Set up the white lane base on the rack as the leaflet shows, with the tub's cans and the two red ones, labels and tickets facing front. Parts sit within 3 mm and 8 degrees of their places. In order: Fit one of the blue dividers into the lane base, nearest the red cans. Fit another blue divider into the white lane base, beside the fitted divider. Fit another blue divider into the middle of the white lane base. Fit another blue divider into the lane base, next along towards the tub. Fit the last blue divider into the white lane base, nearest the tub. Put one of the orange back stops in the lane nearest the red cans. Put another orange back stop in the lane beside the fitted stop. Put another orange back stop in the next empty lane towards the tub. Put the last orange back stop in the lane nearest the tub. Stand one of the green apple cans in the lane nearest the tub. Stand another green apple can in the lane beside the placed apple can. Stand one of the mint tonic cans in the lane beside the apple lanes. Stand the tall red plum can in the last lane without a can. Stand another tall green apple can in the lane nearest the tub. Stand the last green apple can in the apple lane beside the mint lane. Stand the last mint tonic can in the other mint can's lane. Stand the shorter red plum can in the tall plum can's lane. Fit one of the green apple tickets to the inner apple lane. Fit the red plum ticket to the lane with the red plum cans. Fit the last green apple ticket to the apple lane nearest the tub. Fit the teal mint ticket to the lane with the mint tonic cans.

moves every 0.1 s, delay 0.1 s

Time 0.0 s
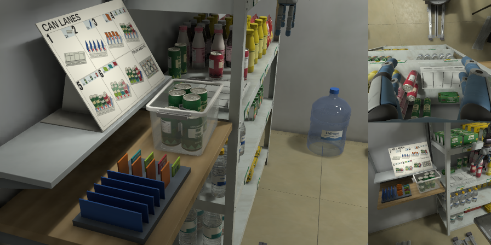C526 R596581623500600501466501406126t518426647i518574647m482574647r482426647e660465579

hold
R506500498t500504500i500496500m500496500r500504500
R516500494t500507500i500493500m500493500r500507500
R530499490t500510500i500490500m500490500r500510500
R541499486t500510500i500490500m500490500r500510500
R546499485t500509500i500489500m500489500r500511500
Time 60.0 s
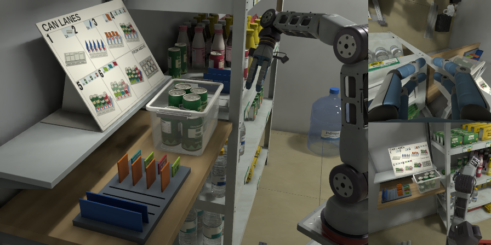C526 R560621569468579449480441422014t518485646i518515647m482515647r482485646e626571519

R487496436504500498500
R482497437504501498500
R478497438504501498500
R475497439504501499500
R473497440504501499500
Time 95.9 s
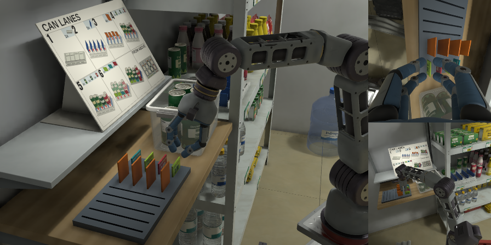C526 R494621464463593498411465531013t519486646i518515647m482514646r482485646e608573497

R479508485499507501500
R491504493
hold
hold
hold
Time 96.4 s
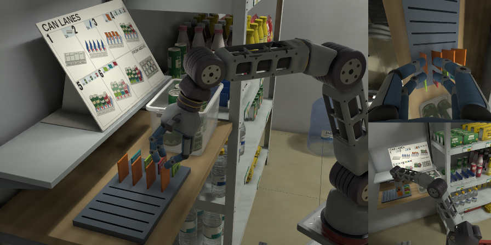C526 R486624459462593500414465538013t519486646i518515647m482514646r482485646e597578491

R500504500
R500508499
R500512499
R500512498
R500512498
R500511498
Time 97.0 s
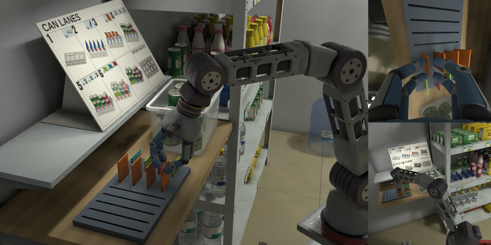C526 R486629458462593500414465538013t519486646i518515647m482514646r482485646e597577491

R500508499
hold
hold
Rt500501500i500498500m500499500r500501500
Rt500504500i500495500m500496500r500505500
hold
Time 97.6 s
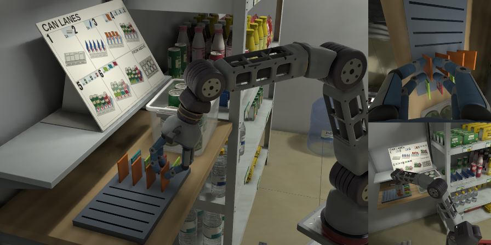C526 R486631458462593500414465538010t519487646i518513647m482514646r482486646e597577491

Rt500504500i500495500m500496500r500505500
Rt500504500i500495500m500495500r500505500
Rt500504500i500495500r500505500
Rt500499500i500499500m500498500r500501500
Rt500503498i500494497m500495497r500506497
Rt500507496i500488493m500489494r500511494
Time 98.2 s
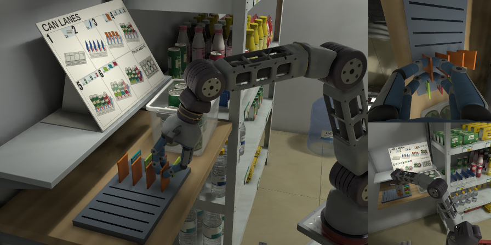C526 R486631458462593500414465538003t519490647i518509647m482509647r482491647e597577491

Rt500511495i500485492m500485493r500516492
R500499500i500486493m500487494r500515493
R499494500
R499489500t500509496
R500487501
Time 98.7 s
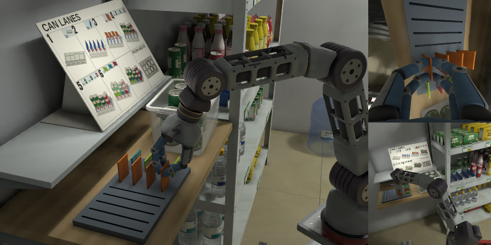C526 R486629458463593500414465538000t519492646i518508646m482508646r482492646e597578491

R500487501
R500492500
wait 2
R500500500
hold
R505495499
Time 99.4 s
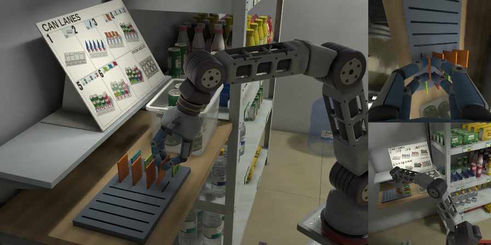C526 R486626458462593500414465538000t519492646i518507645m482507645r482492646e597578491

R514486498498499499500
R529479503496498499500
R542478514495498499500
R549480528495498499500
R548483539497498499500i500488495
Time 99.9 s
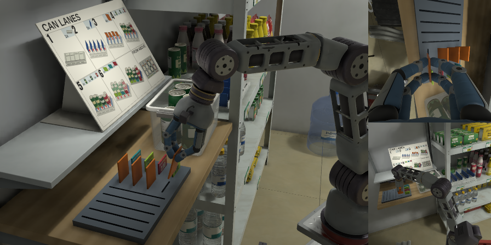C526 R499618460463593495413468538000t519492646i518507645m482507645r482492646e612572498

R543486547498498498500
R539489551
R536491553500499499500
R536491555
R534492556
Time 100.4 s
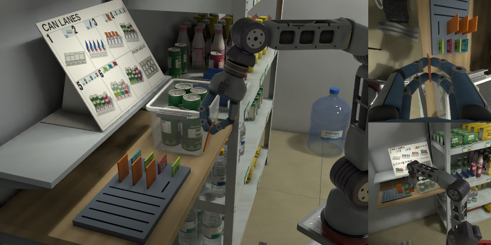C526 R518613482464593491412470536000t519492646i518507646m482507645r482492646e631570505

R533493556501499499500
R532494556
R531494557501500500500
R530495558
R530496559502500501500
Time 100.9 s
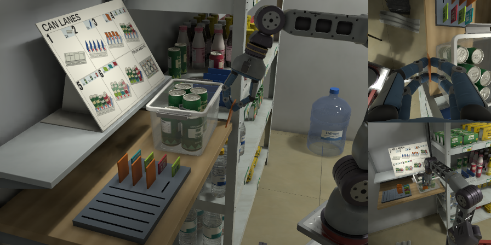C526 R537609512464593491412469535000t519492646i518507646m482507645r482492646e651571502

R530496559503500501500
R530496558503501501500
R530497558503501502500
R529498559504502503500
R526499561505502504500
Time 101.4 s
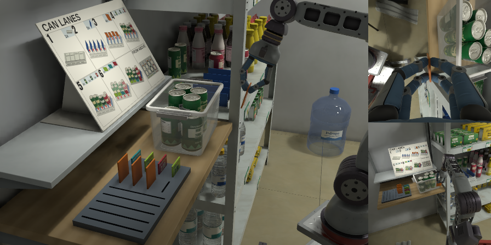C526 R551607538462592494412466535000t519492646i518507646m482507645r482492646e652572494

R522500562505502504500
R518501564506502505500
R512502565507502507500
R505503565507502508500
R497503566507502508500
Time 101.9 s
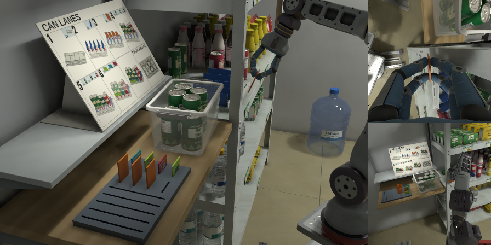C526 R562607572452588503418454533000t519492646i518507646m482507645r482492646e641571494

R491504566507502509500
R486504565506502510500
R483505564506502510500
R480506564506502510500
R479507563507502510500
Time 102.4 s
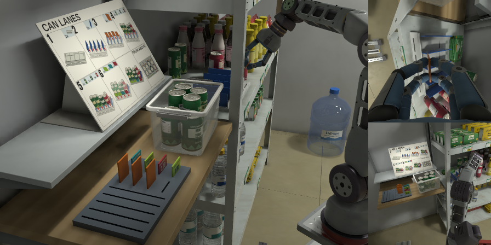C526 R557609604439579513427439530000t519492646i518507646m482507645r482492646e631570512

R478509562507502510500
R477512561506502510500m500489496r500515493
R476516560506502510500
R476519555505501509500
R477522547504501506500
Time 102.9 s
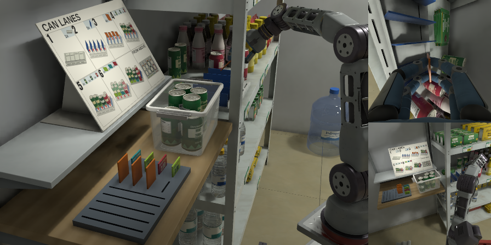C526 R547613632429567521437426525000t519492646i518507646m482508646r482492646e625573531

R480521534501501499500
R484516518498501491500
R488511508495500484500
R489511505494500481500
R490511507494500482500
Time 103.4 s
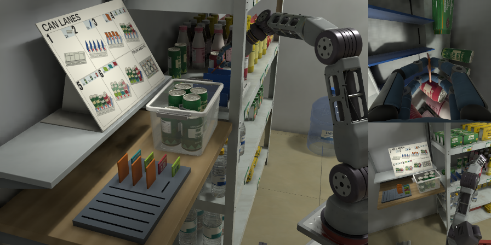C526 R539622647437575520430433527000t519492646i518507646m482508646r482492646e614581549

R491511508495501484500i500489495m500489495r500515492
R495508508496501488500
R497504504498500493500
hold
hold
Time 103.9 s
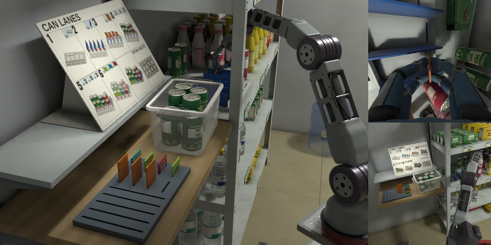C526 R536626650454587515418451531000t519492646i518507646m482507646r482492646e607588558

hold
R502502500
R504503500
R503503500499500500500
R501504500
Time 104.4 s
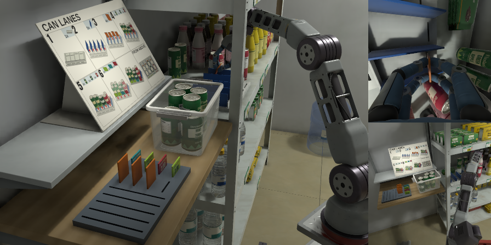C526 R537627650453587515418451531000t519492646i518507646m482507646r482492646e608587558

R500505500
R500505499
R500505499
R499504499
R498503498
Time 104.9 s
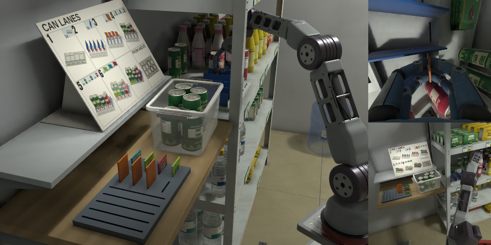C526 R537629650453587514418451532000t519492646i518507646m482507646r482492646e608587557

R497502497
R496502497t500510495i500490496
R496500497501501500500
R495499498500501499500
R494498500499501498500
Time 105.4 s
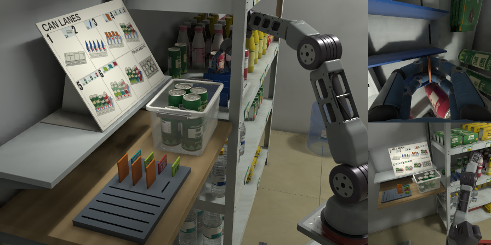C526 R535630648454587515419451532000t519492646i518507646m482508646r482493646e607587556

R493499502499500497500
R493500501499500497500
R492500502
R492501503498500500500
R494502504497500504500
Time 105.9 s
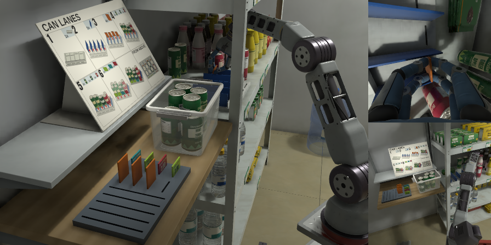C526 R532629649457589513417455533000t519492645i518508646m482509646r482493645e603590560

R496503505496500506500
R498503506496501508500t500509496i500487495m500486494r500513494
R498504506496501508500
R498505504498501508500
R497506503501501506500
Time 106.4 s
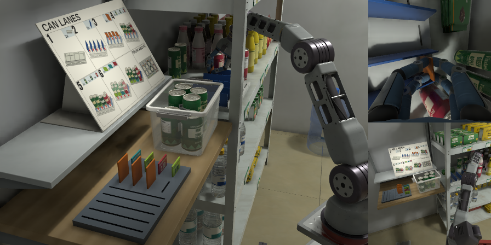C526 R530631652447585509423448537000t519493645i518509647m482510647r482493645e605591563

R498504501502501504500i500485493
hold
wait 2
Rt500507497i500484492
R499501500t500505498i500487494m500488495r500510496
Rt500502499i500496498m500496498r500504498
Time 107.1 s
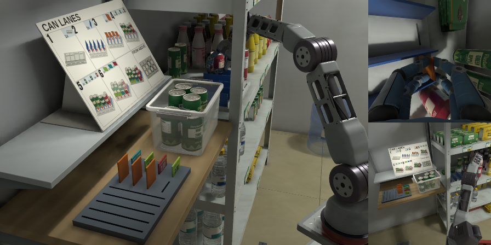C526 R530632652445583510425445537000t519493645i518510648m482511647r482493645e606590562

Rt500499500i500501500m500501500r500499500
hold
R500500500t500499500r500498500
R500500500t500498500i500500499m500500499
Rt500496500i500502499m500503499r500496500
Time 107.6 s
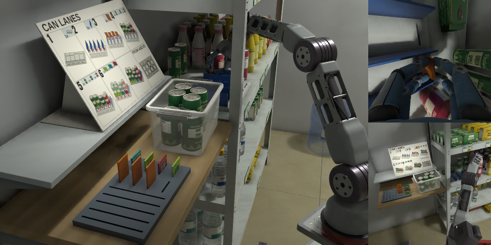C526 R530632652444583510425445537004t519492645i518512648m482513648r482491645e606590562

Rt500495500i500503499m500504499
Ri500503500
Rt500498501i500503500m500502500r500498501
R500498500t500499501m500499500r500498501
R501491501t500499501i500500499m500499500r500498501
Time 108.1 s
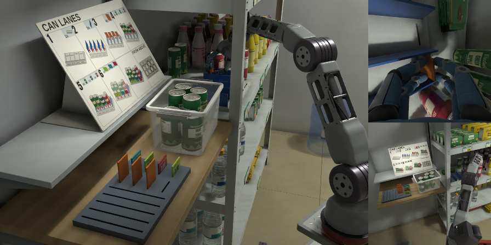C526 R530632652444582511425445536012t519487645i518515647m482516647r482488645e606590561

R502483500t500499501r500498501
R508481493499500503500i500499500
R516483482499499505500
R526486467499499507500
R532488454499499507500
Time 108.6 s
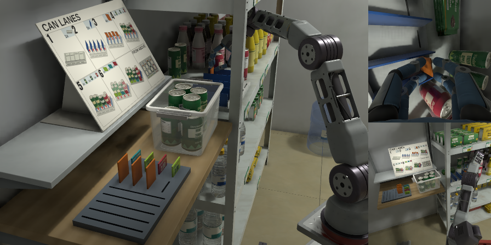C526 R535624645440579509428441536013t519486647i518515647m482515647r482486647e612584554

R533489445499499505500
R532489442498499501500
R528489441497498498500
R526488441497498496500
R525488440497498494500
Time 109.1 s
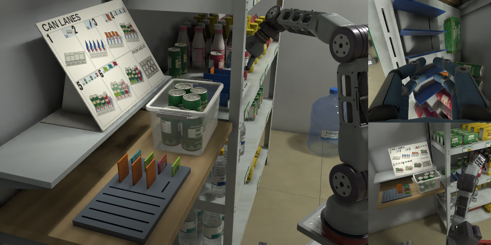C526 R549619619437577506430439537013t519486647i518515647m482515647r482486647e623573531

R524487439497498493500
R522488439496498493500
R520489439496498493500
R516489437496498493500
R512489436496497492500
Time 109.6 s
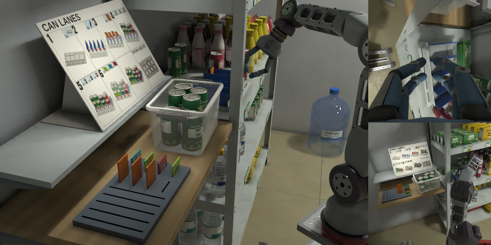C526 R560614588445583501423449538013t519486647i518515647m482515647r482486647e634570506

R505490435496497492500
R499490436496497492500
R490490436496497492500
R483491437496497492500
R476493438497498493500
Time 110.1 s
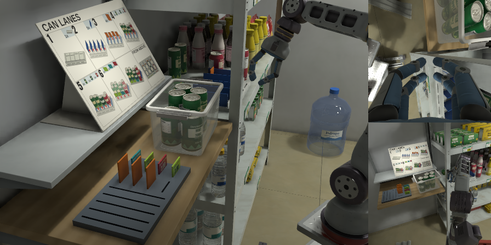C526 R560609556456590494415462537013t519486647i518515647m482515647r482486647e646572490

R472494440497498495500
R468495441498498496500
R467496442498499497500
R466498441499499498500
R466499441
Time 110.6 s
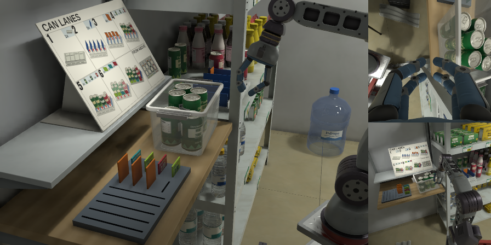C526 R544607523464593491412470536013t519486647i518515647m482515647r482486647e652572499

R466499440500500499500
R466500441
R465501441500500500500
R463503443501500501500
R459506445
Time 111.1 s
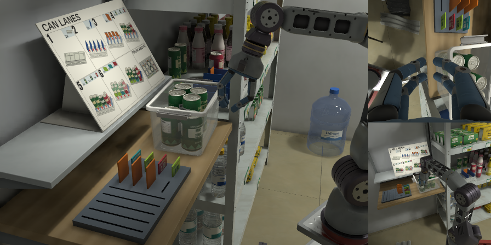C526 R527607495465593492411470536013t519486647i518515647m482515647r482486647e640570506

R456508449501501501500
R452512455501501501500
R448515460502501501500
R445519466502502501500
R443521470
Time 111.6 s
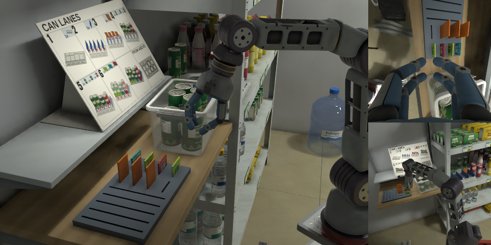C526 R502613473465594496412468537013t519486647i518515647m482515647r482486647e613572500

R444522474502502502500
R447523476502502502500
R457520481
R469516487501501501500
R484508493
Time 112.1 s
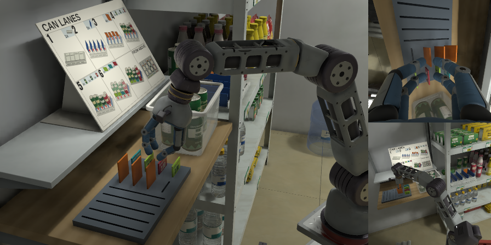C526 R479623463464593500414466538013t519486647i518515647m482515647r482486647e590581491

R494504497
hold
hold
R500504500
R500508499
R500512498
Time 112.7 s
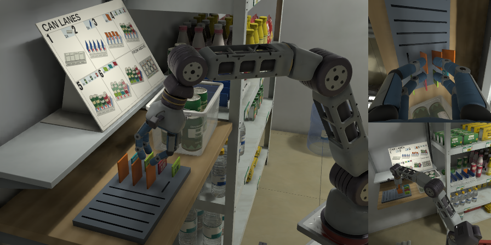C526 R477624462463593500414466538013t519486647i518515647m482515647r482486647e589581491

R500512498
R499513499
R499512499
R500508499
hold
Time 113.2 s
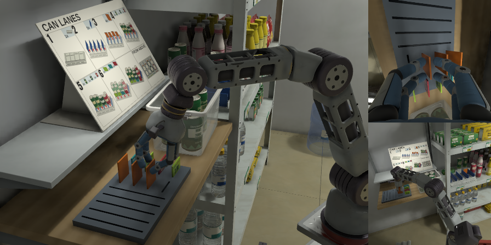C526 R477631461463593500414466538013t519486647i518515647m482515647r482486647e589581490

hold
Rt500502500i500497500m500498500r500502500
Rt500505500i500494500m500495500r500505500
hold
Rt500505500i500494500m500495500r500505500
Rt500505500i500494500m500495500r500505500
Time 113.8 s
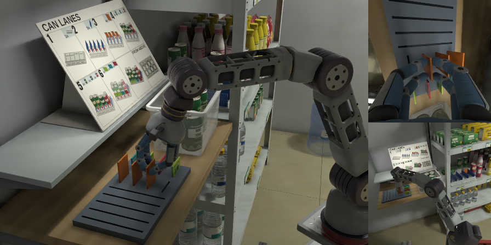C526 R477631461463593500414466538004t519490647i518510647m482511647r482490647e589581490

Rt499500500i500499499m500495500r500505500
Rt500502499i500495498m500497499r500503499
Rt500506497i500489495m500492496r500508496
Rt500510495i500484493m500487493r500513493
Rt500511495i500483492m500485493r500515492
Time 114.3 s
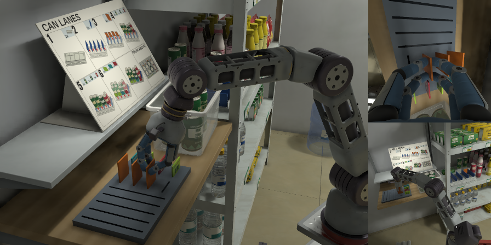C526 R477631461463593500414466538001t519491647i518508647m482509647r482492647e589581490

Ri500484492m500486493
R499495500
R499489500
R500486500
R500487500
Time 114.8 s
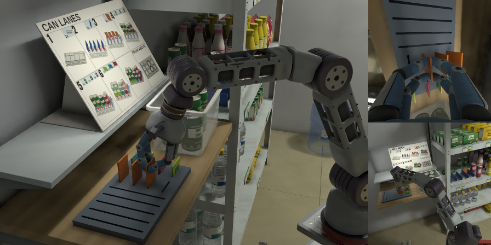C526 R477628461463593500414466538000t519492646i518508647m482508646r482492646e588581490

R500492500
Ri500486493m500488494
hold
hold
R509488499499499501500
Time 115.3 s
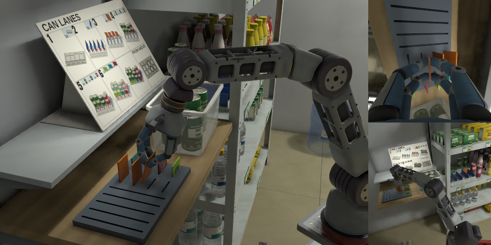C526 R477626461463593500414466538000t519492646i518507646m482507645r482492646e588581490

R519476500498499501500
R535466507497498500500
R545469516497497499500
R552469527
R551475534498498499500
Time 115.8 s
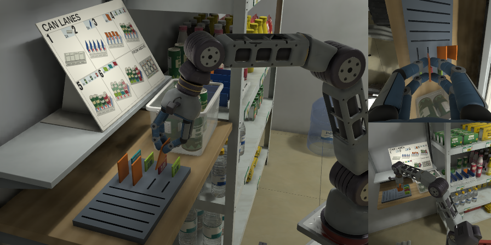C526 R492613465462593495413466537000t519492646i518507646m482507645r482492646e606574497

R548480541499498499500t500511495i500487494m500489495
R546483546
R544487549501499499500
R542489551501499499500
R540492553501499499500
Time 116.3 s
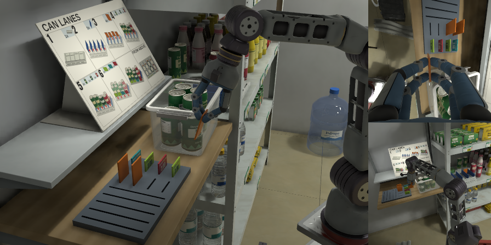C526 R516605486463593494412467535000t519492646i518507646m482507645r482492646e631570505

R538493555
R537496556502500499500
R536497557
R536498557502500500500
R535498557502500500500
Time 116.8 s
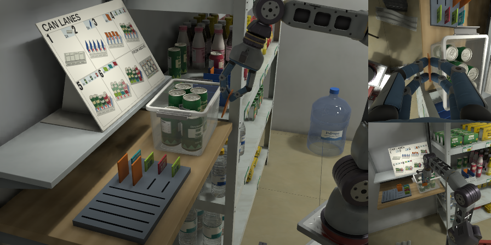C526 R533602511463593495412467533000t519492646i518507646m482507645r482492646e646570504

R534499558503500501500
R534500559504500501500
R533501559504501501500
R531502560504501502500
R528504561505502503500
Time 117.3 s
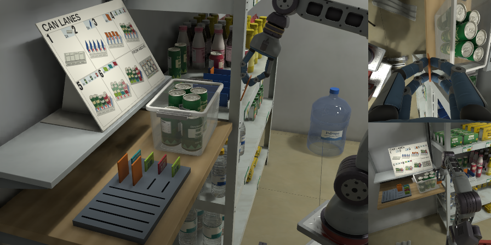C526 R553602542461592499413464532000t519492646i518507646m482507645r482492646e651572493

R525504563506502505500
R516506565506502506500
R507507567506502508500
R496509567507502509500
R487509565507502510500
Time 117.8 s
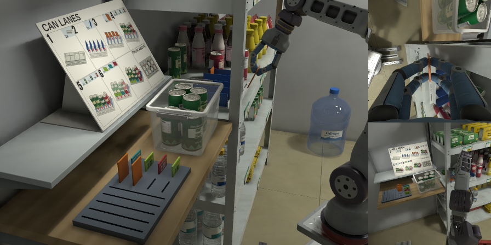C526 R562604571453588506417453531000t519492646i518507646m482507645r482492646e644571492

R478510563507502511500t500512494i500487495m500490496r500515493
R472510562506502512500
R468512560506502513500
R465514558506502513500
R464516556506502513500
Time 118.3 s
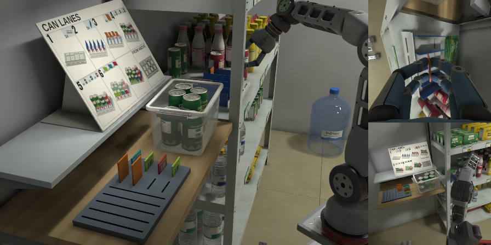C526 R550609605436575517430434526000t519492646i518507647m482508646r482493646e631570512

R464519554506502512500
R465523549505502510500
R468525541504502506500
R475521527500501497500
R482515513496500488500
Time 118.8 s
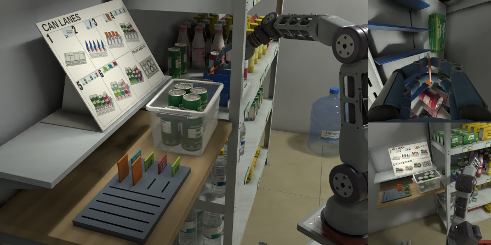C526 R534619629426563524441423523000t519492646i518507647m482508646r482493646e621574531

R487511506494500482500
R489512506494500481500
R490511508494500482500
R491510509495500485500
R495507507497501490500
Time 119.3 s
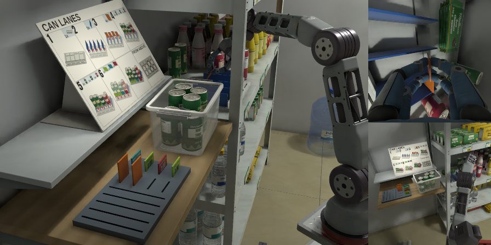C526 R529625632446582517423443529000t519492646i518507647m482508646r482493646e612578541

hold
hold
hold
R501502502498499501500
R502504504496498501500
